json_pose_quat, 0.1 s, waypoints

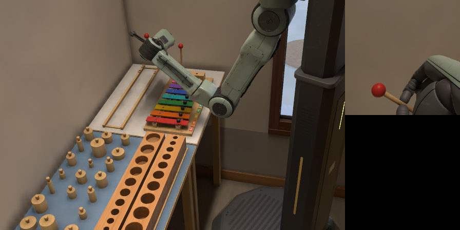R 674 -70 935, 68 -30 -67, -16 -95 27, 0, tips 22 43 128, 25 65 130, 8 54 76, -13 52 68. Base. Camera -510 1148 1814, 54 -59 -60, -77 -63 -8
{"arm": {"position": [0.674, -0.070, 0.935], "rotation": [0.157, 0.914, -0.022, 0.373], "gripper": 0.000, "thumb": [0.022, 0.043, 0.128], "index": [0.025, 0.065, 0.130], "middle": [0.008, 0.054, 0.076], "ring": [-0.013, 0.052, 0.068]}, "base": [0.000, 0.000, 0.000]}

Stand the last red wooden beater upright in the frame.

{"arm": {"position": [0.641, -0.081, 0.949], "rotation": [0.162, 0.870, -0.079, 0.459], "gripper": 0.001, "thumb": [0.023, 0.048, 0.126], "index": [0.026, 0.060, 0.128], "middle": [0.008, 0.053, 0.076]}, "base": [0.001, 0.000, 0.000]}
